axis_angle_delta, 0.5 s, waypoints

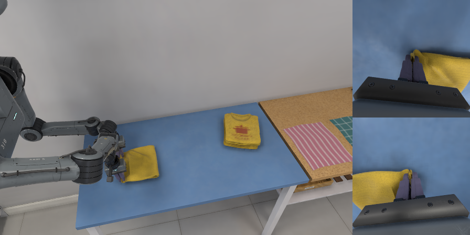R 382 56 820, 11 1 -99, -99 0 -11, 8. L 384 208 820, 11 0 -99, 99 0 11, 7. Base. Camera 556 -707 1895, 12 72 -68, 98 -20 -4

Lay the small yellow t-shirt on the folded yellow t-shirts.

right position: 0.8 -0.1 1.9; rotation: -0.72 0.64 -0.27 0.5; gripper: 0.6
left position: 0.7 0.0 1.9; rotation: 0.40 0.80 -0.45 0.3; gripper: 0.4
base: 0.0 0.0 0.0
